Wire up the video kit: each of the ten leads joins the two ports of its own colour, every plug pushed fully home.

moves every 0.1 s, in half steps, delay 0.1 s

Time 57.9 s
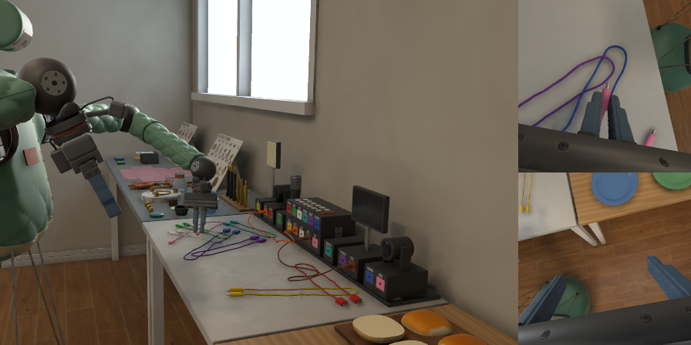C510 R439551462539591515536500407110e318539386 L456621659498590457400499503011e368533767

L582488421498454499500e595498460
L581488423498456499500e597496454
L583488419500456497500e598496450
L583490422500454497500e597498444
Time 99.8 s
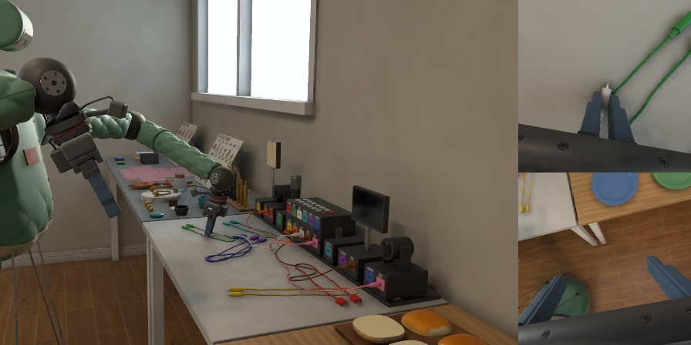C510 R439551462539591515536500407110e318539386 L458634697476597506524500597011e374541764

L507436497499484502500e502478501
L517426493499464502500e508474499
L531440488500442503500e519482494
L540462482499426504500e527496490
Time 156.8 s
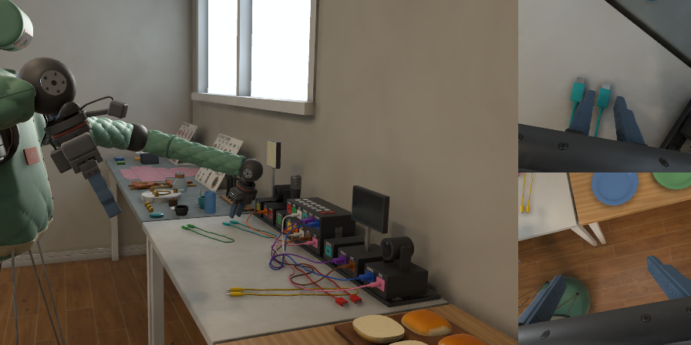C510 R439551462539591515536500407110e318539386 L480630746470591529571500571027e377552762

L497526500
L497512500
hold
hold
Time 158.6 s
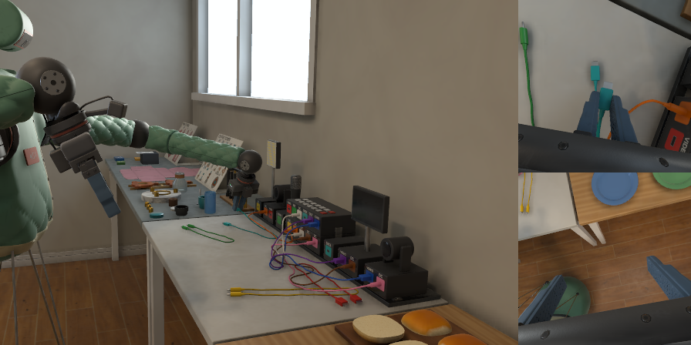C510 R439551462539591515535500407110e318539386 L483618730480591537588500548016e380549761

L535470387500566500500e552496476
L540468393500568500500e548490478
L546464395498572499500e550490475
L550466400498574499500e548490475
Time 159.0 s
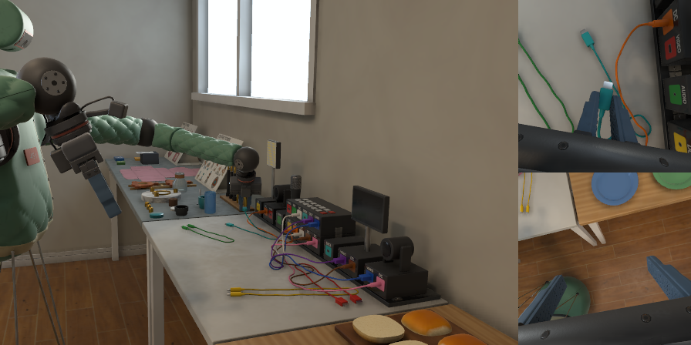C510 R439551462539591515536500407110e318539386 L492611707500591542600500500016e389547757

L555464399500578500500e549490474
L556466402500576500500e551488470
L562468404498578499500e548488471
L566470405498578499500e551488468
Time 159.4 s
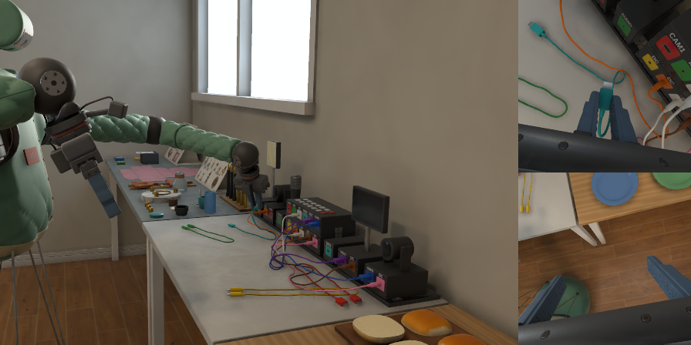C510 R439551462539591515536500407110e318539386 L504604685522591536585500447016e398544752

L573476410500574500500e553492464
L577484417500570500500e557494459
L575510441498554499500
L564532470498536499500
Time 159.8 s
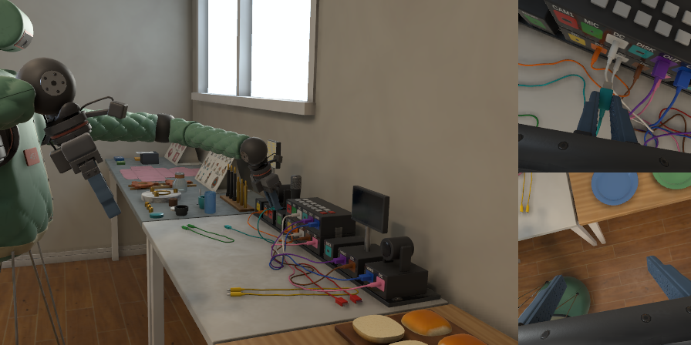C510 R439551462539591515536500407110e318539386 L520601667537591520546501411016e409541745

L546538494498518499500
L531534508
L515518511
hold
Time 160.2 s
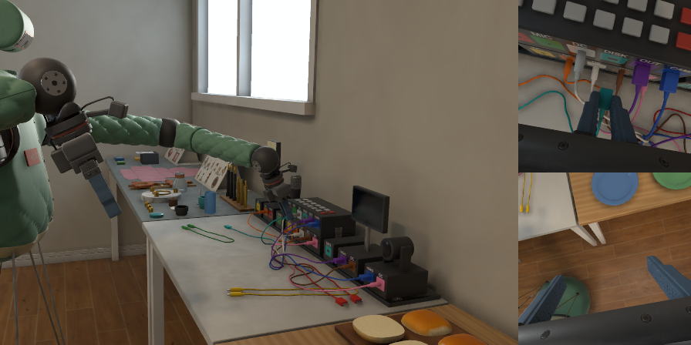C510 R439551462539591515536500407110e318539386 L530608665539591515536500407016e414545741

hold
hold
L511498505
L526498512500502500500
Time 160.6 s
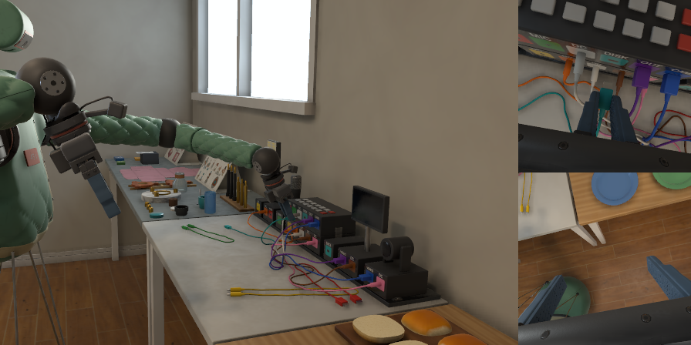C510 R439551462539591515536500407110e318539386 L530609665539591515536500407016e414545740

L531498515e520498482
L528498513
L523498512500500500500
L517498510
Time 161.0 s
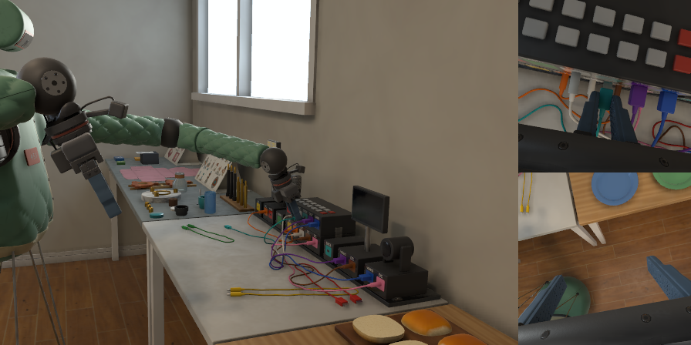C510 R439551462539591515536500407110e318539386 L536609667539591515535500406016e416545738

L516498509
L517498510
L516498509
hold
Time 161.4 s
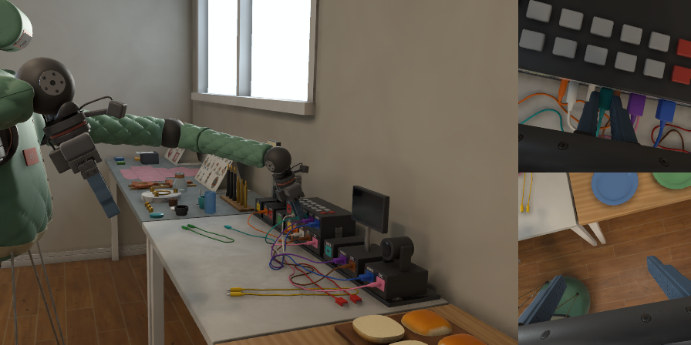C510 R439551462540591515536500407110e318539386 L539609668538592514535500406016e418545737

hold
L511498508
L514498508
hold
hold
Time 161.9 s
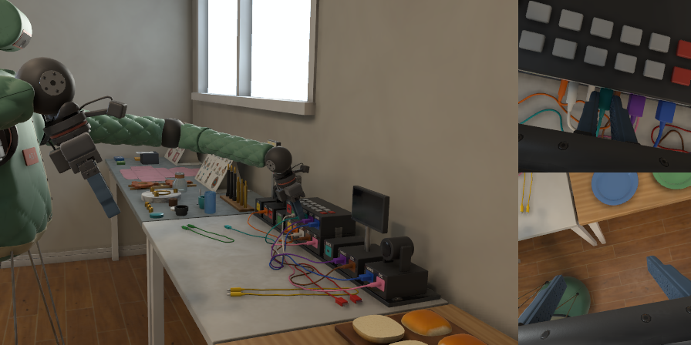C510 R439551462540591515536500407110e318539386 L539609668537592514535500406016e418545736

L508498506
L502498504
L499498502
L496498502
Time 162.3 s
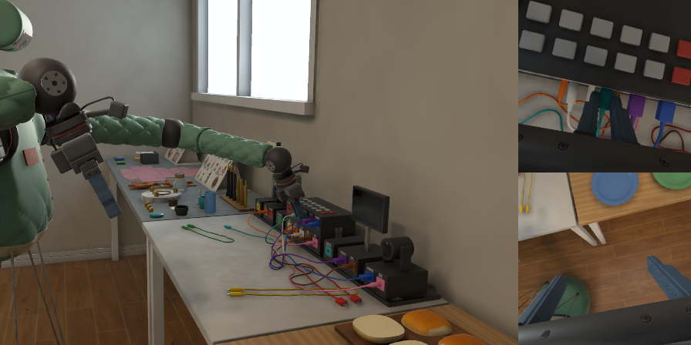C510 R439551462539591515536500407110e319539386 L539609668538591515535500406016e418545737

hold
L497498500
hold
hold
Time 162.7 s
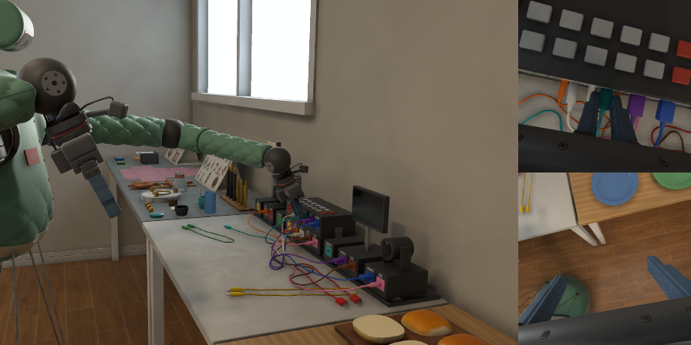C510 R439551462539591515536500407110e318539386 L539609668539591515535500406016e418545737

hold
hold
L497498500500500500511
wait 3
L493488500
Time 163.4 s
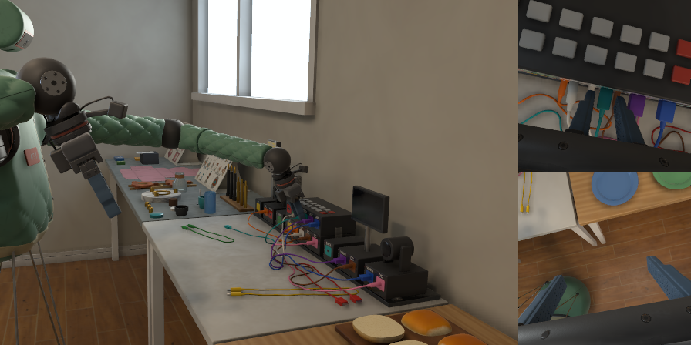C510 R439551462539591515536500407110e318539386 L539609668539591515535500406027e418545737

L484474498
L469460502500494500500e494478508
L451448509500484500500
L436454530500468500500
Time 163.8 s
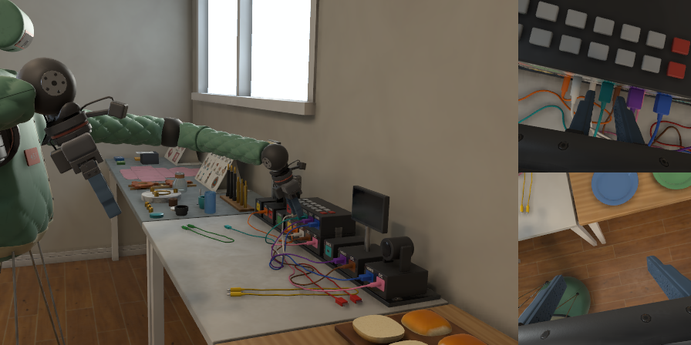C510 R439551462539591515536500407110e318539386 L536605668539591516537500407027e416543739

L425482559500448500500
L423502580500434500500
L422512587500430500500e463506527
L420514587500428500500e460506528
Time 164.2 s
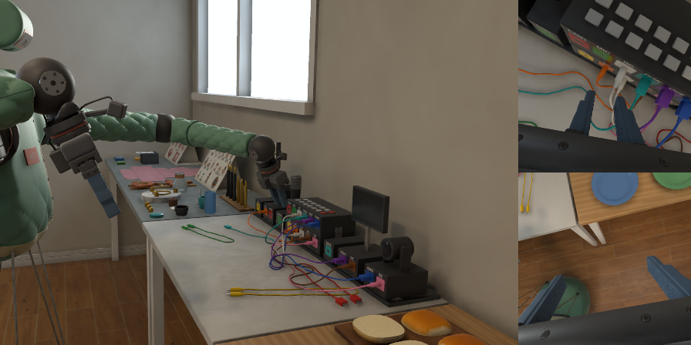C510 R439551462540591515536500407110e318539386 L521600678532591528565500424027e408541746

L420514587500428500500e457510528
L419518585500428500500e460512525
L421522586500428500500
L423524583500430500500
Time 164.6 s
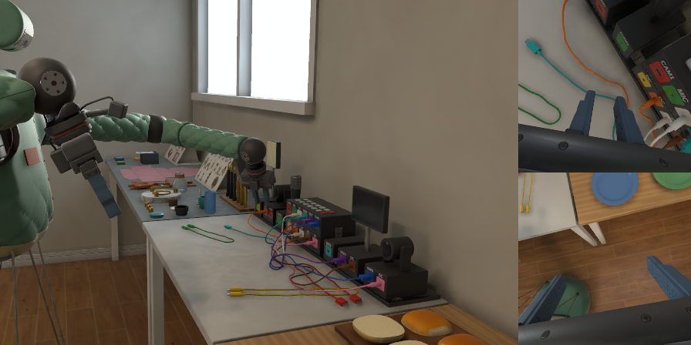C510 R439551462539591515536500407110e318539386 L505603696514591540594500467027e398543752

L421528581499432502500
L424528581499432502500e454510523
L424530581502432501500
L428536576502436501500
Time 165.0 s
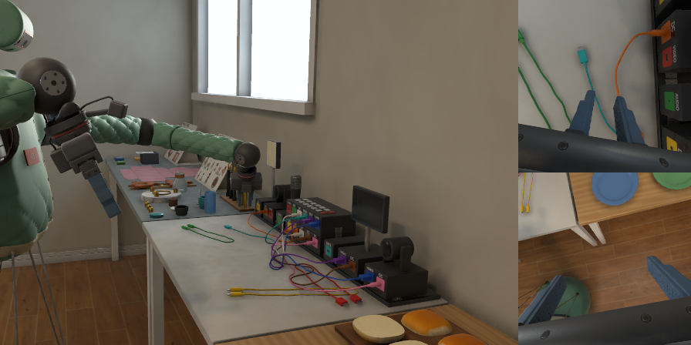C510 R439551462539591515536500407110e318539386 L489609713493591541598500517027e386546758

L436544565500446500500
L456546547500460500500
L478544524
L495532504500496500500
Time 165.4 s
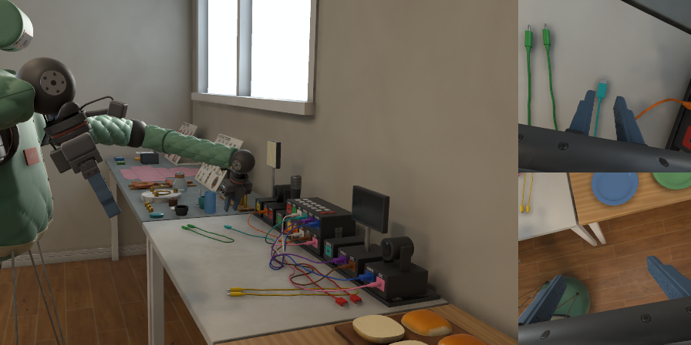C510 R439551462540591515536500407110e318539386 L476619727477591535584500555027e376549763

hold
hold
hold
hold
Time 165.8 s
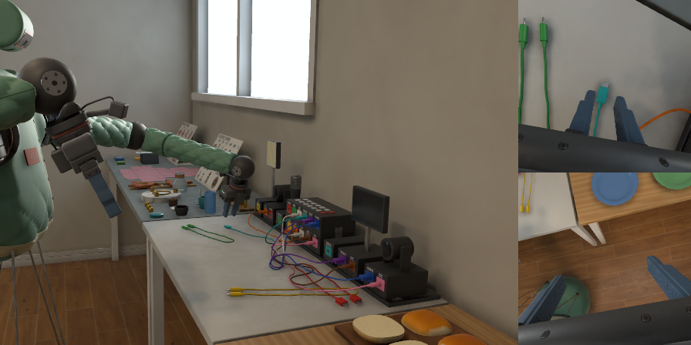C510 R439551462539591515536500407110e318539386 L475623728476591535583500557027e376551762

hold
hold
L500498500
hold
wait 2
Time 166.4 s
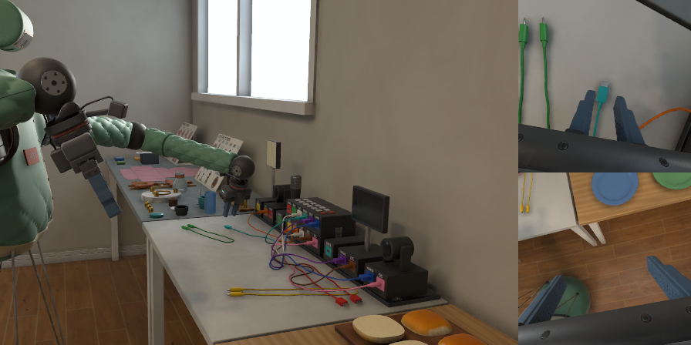C510 R439551462539591515536500407110e318539386 L475623728476591535583500556027e376551762

L496512502
L495528504e508506496
L495542504
L495544504
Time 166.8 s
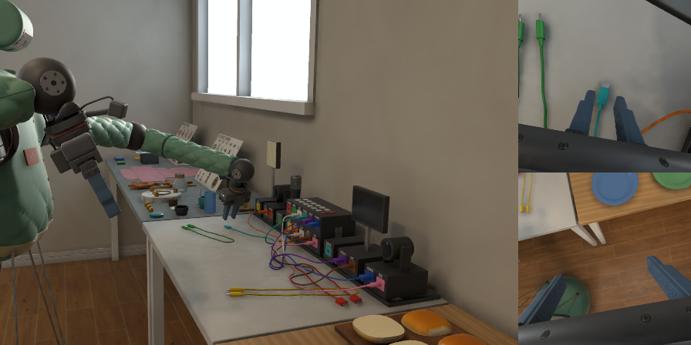C510 R439551462539591515536500407110e318539386 L475627728476591535583500556027e376551762

L494540501
L497528500
L497514500
hold
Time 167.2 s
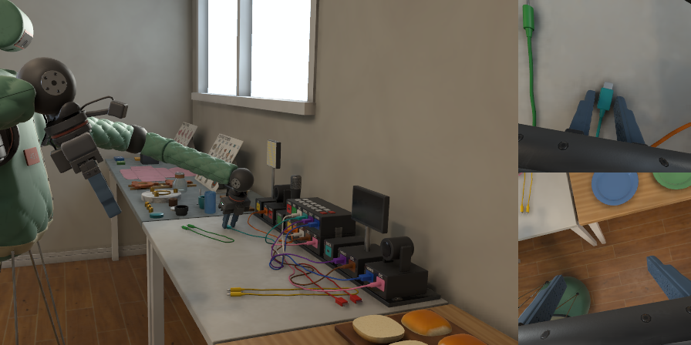C510 R439551462539591515536500407110e318539386 L475634728476591535583500556027e377554761

hold
L499498502500502500473
hold
hold
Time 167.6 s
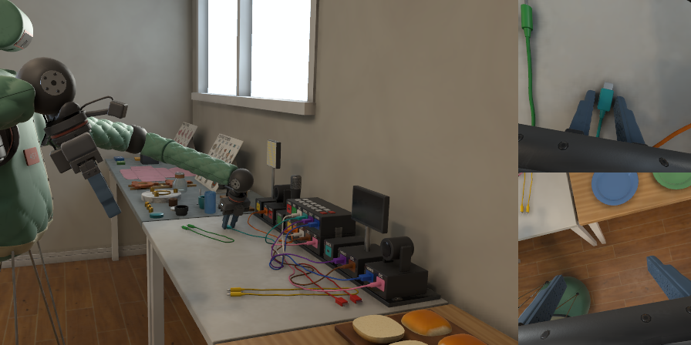C510 R439551462539591515536500407110e318539386 L475635729476591535583500556025e377554761

hold
hold
hold
L498480499
L500458497
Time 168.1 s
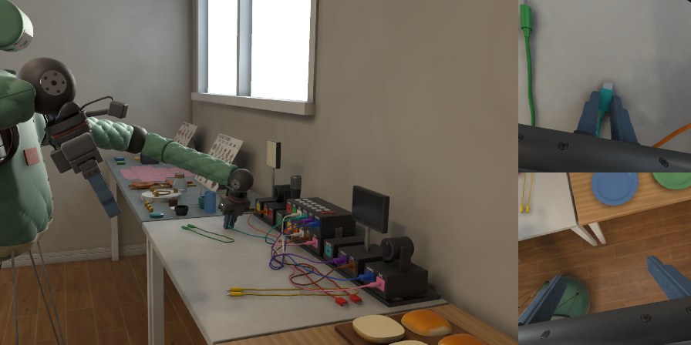C510 R439551462539591515536500407110e318539386 L475635729476591535583500556016e377554761

L499436487500504500500
L501426471500510500500e514478498
L507436439500520500500e529482491
L512458408500530500500e545490483
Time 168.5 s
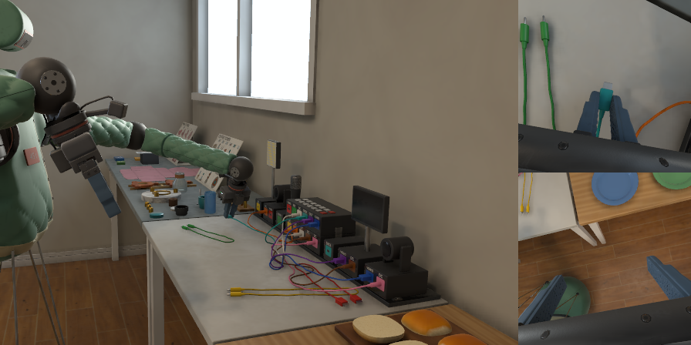C510 R439551462539591515536500407110e318539386 L475622724479591536586500551016e376551762

L514472392500538500500
L516474388500540500500
L516476388500540500500
L518478390500540500500e565502465
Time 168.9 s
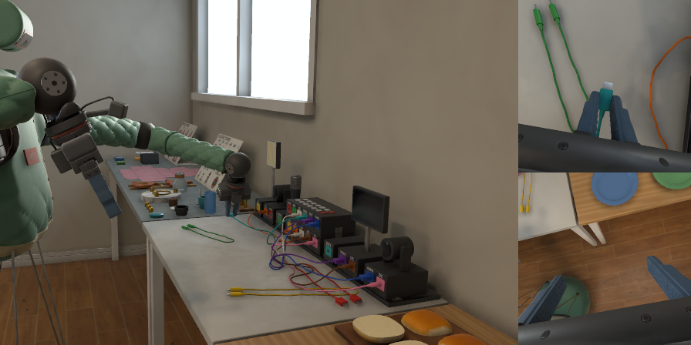C510 R439551462539591515536500407110e318539386 L479616701489591541597500526016e386550758

L521478392500540500500e567500462
L527480391500540500500e569500459
L529482392500542500500e574496452
L533480393498544499500
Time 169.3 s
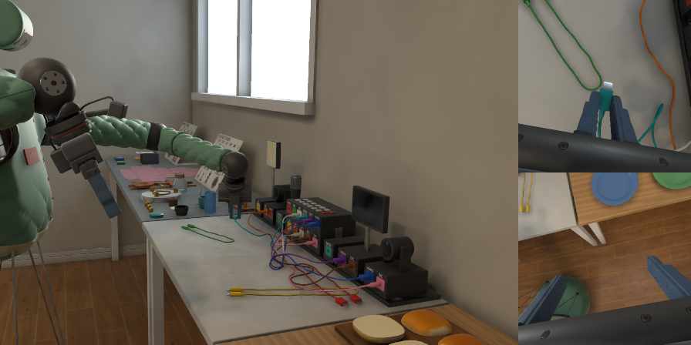C510 R439551462539591515536500407110e318539386 L484612678502590543600500496016e399550751

L537480394497544500500
L541482396499546502500e570498444
L545484397500548500500e569494442
L551484399498552499500e565492441
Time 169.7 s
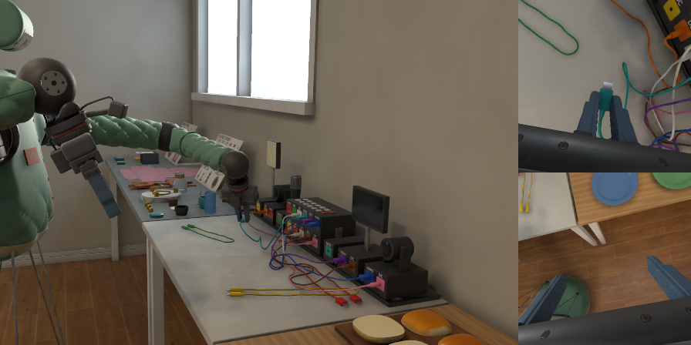C510 R439551462539591515536500407110e318539386 L492608655515591540593501464016e413549740

L561488406498554499500e560488445
L570488413498556499500e557490442
L580492420498560499500e550494445
L589496428498560499500e545494448
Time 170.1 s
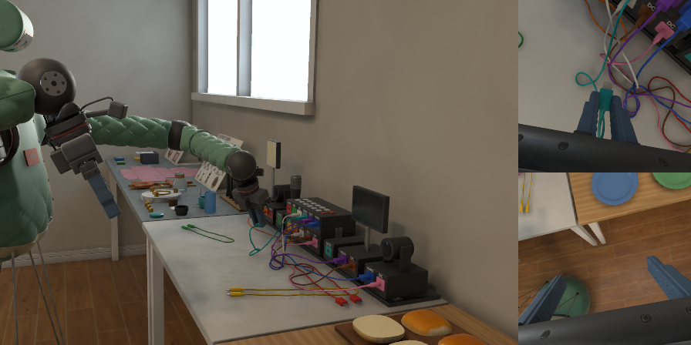C510 R439551462539591515535500407110e318539386 L506606635529591530572501430016e426546729

L594506442500556497500e542498449
L596516453500550497500e538504451
L598530474498534499500e534512453
L591548497498518499500e527528456
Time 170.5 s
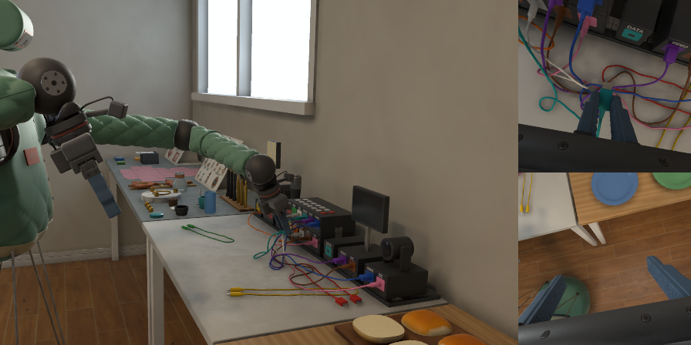C510 R439551462539591515536500407110e318539386 L527609623538591518540501408016e434545719

L573560511e521536461
L559560518e519532464
L540550519
L527534517
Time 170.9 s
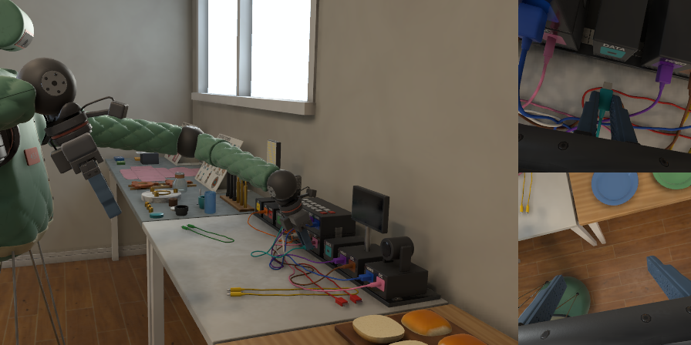C510 R439551462539591515536500407110e318539386 L542621624539591515535500407016e439550711

L513514509
L502504504500500500500
hold
hold
hold
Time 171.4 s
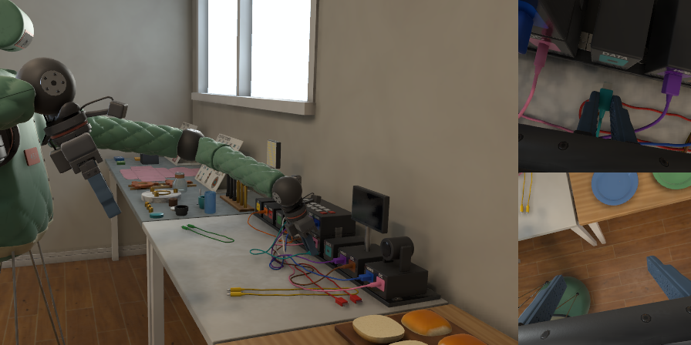C510 R439551462539591515536500407110e318539386 L545625625539591515535500406016e439553710

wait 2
L498496503
hold
L496496502
hold
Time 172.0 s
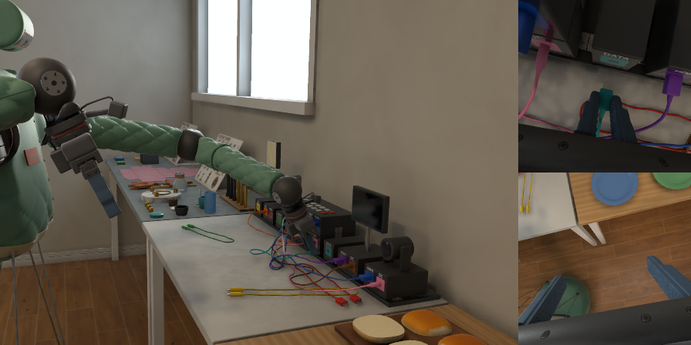C510 R439551462539591515536500407110e318539386 L545625626539591515535500406016e439553710

hold
L513498507
L526498512
L531498512498502499500
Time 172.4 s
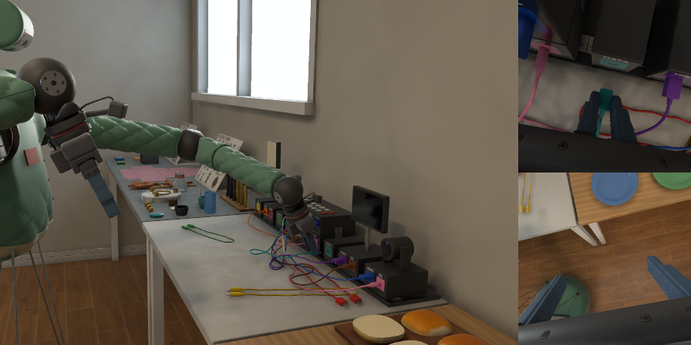C510 R439551462539591515536500407110e318539386 L547625627539591515536500407016e439553710

L529498511
L523496512
L517496510
L516496509
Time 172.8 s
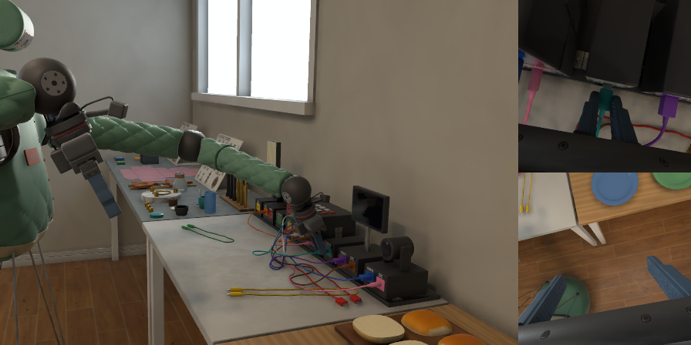C510 R439551462539591515536500407110e318539386 L552625628540591514535500406016e440553708

L517496510e510500483
L516496509e512496484
hold
hold
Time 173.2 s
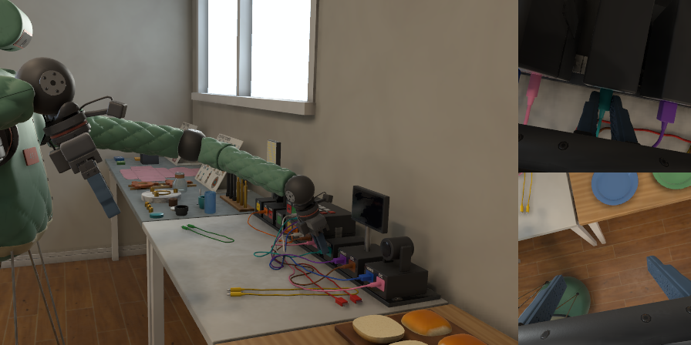C510 R439551462539591515536500407110e318539386 L554625629538591514535500406016e441553706

hold
L511498508
L513498509
hold
hold
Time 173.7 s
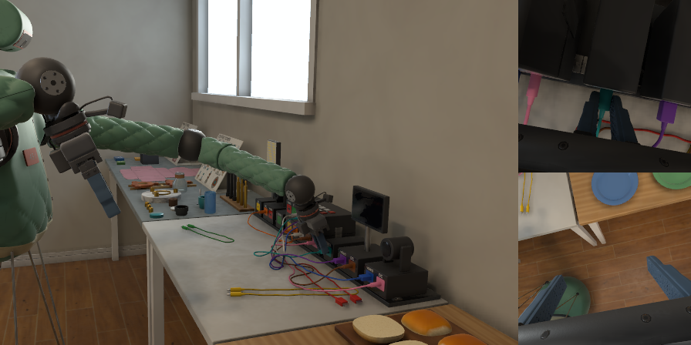C510 R439551462540591515536500407110e318539386 L554625629538592514535500406016e441553706

L508498506
L502498504
L498498503
L496498502
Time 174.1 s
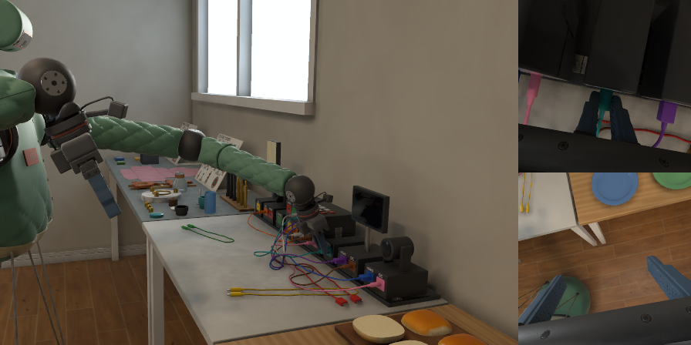C510 R439551462539591515536500407110e319539386 L554625629538591514535500406016e441553706

hold
hold
L496496502500500500511
hold
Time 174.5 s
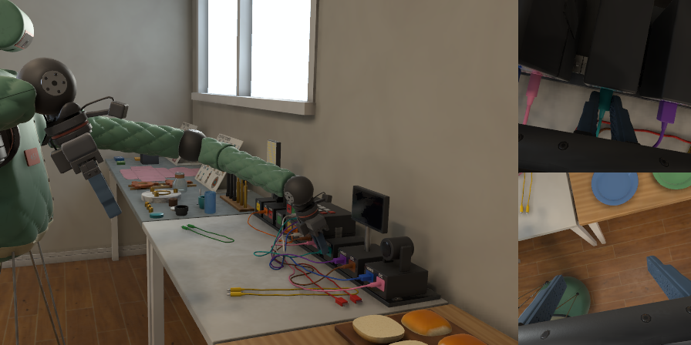C510 R439551462539591515536500407110e318539386 L554625629540591514535500406016e441553707

hold
L497496500
L496488499
L490472497
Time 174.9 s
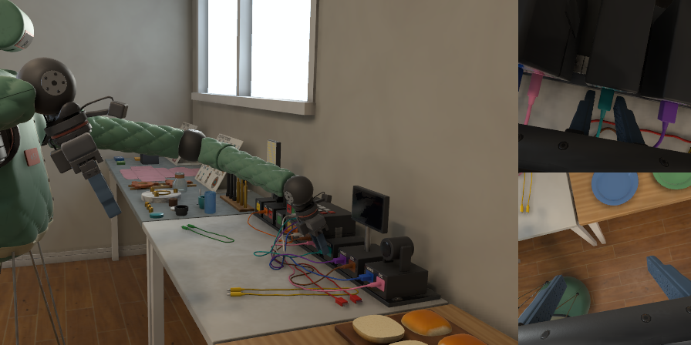C510 R439551462539591515536500407110e318539386 L554625629540591514535500406027e441553707

L482448494
L474428491500502500500e499470509
L463422483500518500500e494462518
L451434472500544500500e486466529
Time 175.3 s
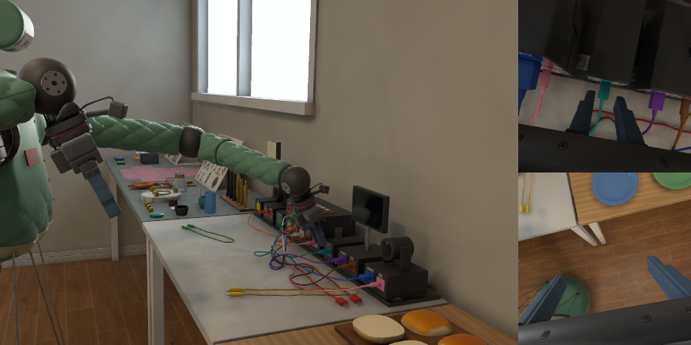C510 R439551462539591515536500407110e318539386 L551618628540591514535500406027e440548709

L447456461500564500500
L446474459500578500500
L447486454500584500500
L448492455500584500500e485498521
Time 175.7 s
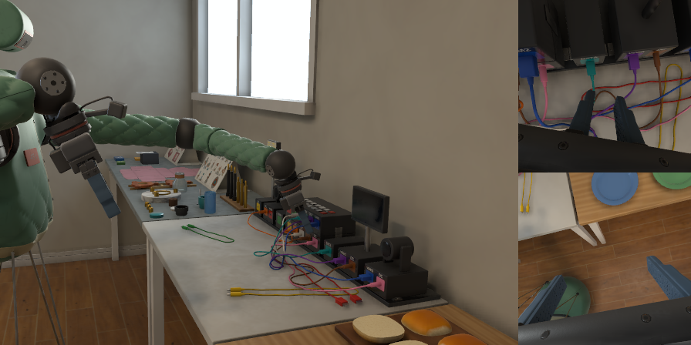C510 R439551462539591515536500407110e318539386 L540606620542591497493500400027e435543718

L447492457500584500500
L447490457500584500500
L446494456499584502500
L446498456499584502500e503516492
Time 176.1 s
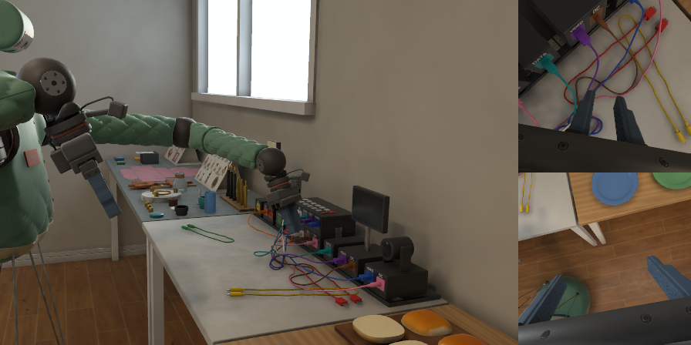C510 R439551462539591515536500407110e318540386 L529604610533591474437501423027e431543723

L447500457498584499500e508518486
L447502457498584499500e514522478
L446508459500584500500e519526470
L447506457500584500500e525524462
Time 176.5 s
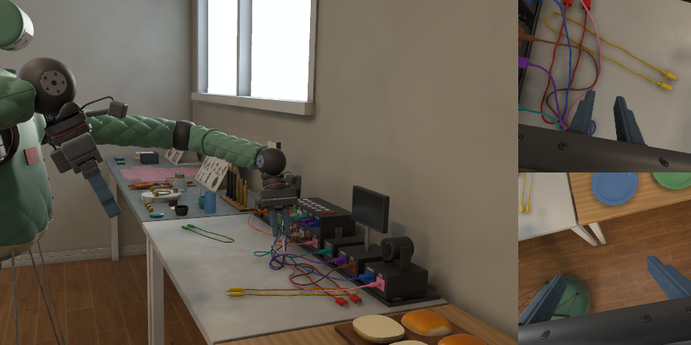C510 R439551462539591515536500407110e318539386 L518605601512591459404501474027e432546721

L446510459500584500500e531522453
L446514459500584500500e534522446
L446516459500582500500e536520440
L446518459500582500500e540514435
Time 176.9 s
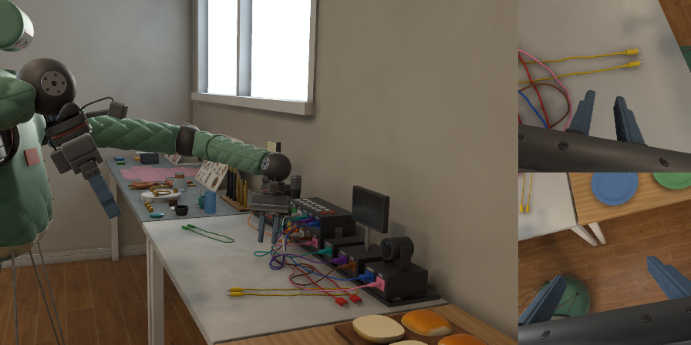C510 R439551462539591515536500407110e318539386 L507608592486591460406500534027e437550714

L445520460500584500500e540512430
L448520460500584500500
L448524460500584500500
L447536461501580498500e536518420
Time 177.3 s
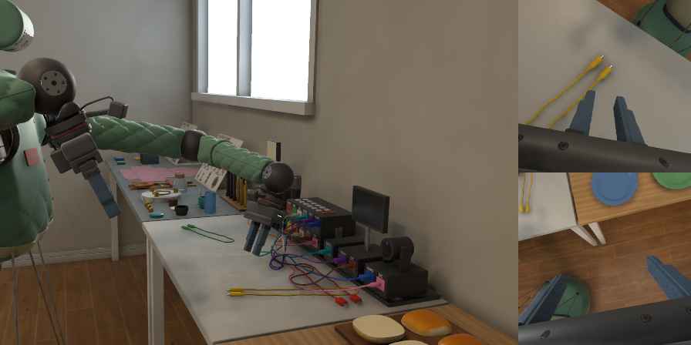C510 R439551462539591515536500407110e318539386 L496612583466591475442500582027e444552701

L461542472501560498500e526514437
L479542488500532500500e514518461
L494532501
L498514503
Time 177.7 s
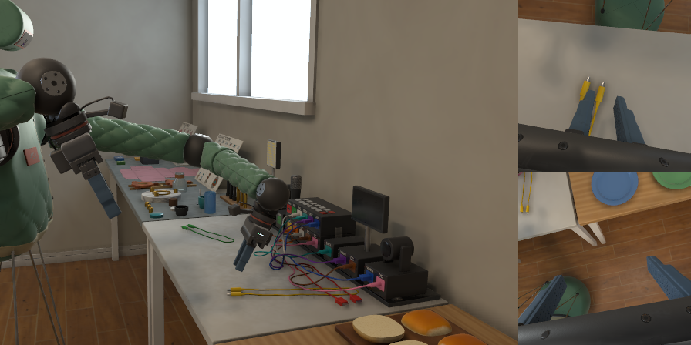C510 R439551462539591515536500407110e318539386 L489621577459591493482500598027e449556690

hold
hold
hold
hold
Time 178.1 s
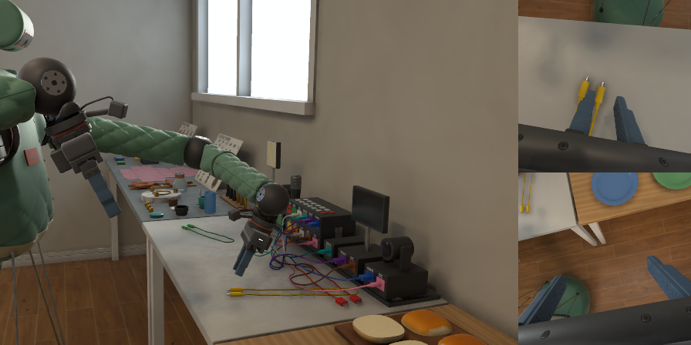C510 R439551462539591515536500407110e318539386 L489623577458591492482500598027e449557690

L498512499500502500500
L497528498498504499500
L494540495498504499500
L495544496
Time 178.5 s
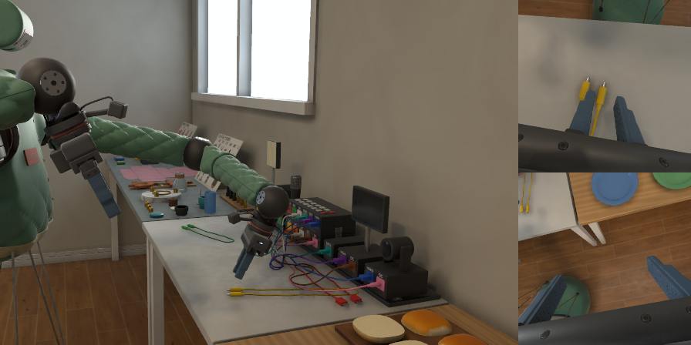C510 R439551462539591515536500407110e318539386 L488626576458591493484500599027e449559689

L497538498500502500500
L497528500e503510485
L497514500e504504488
hold
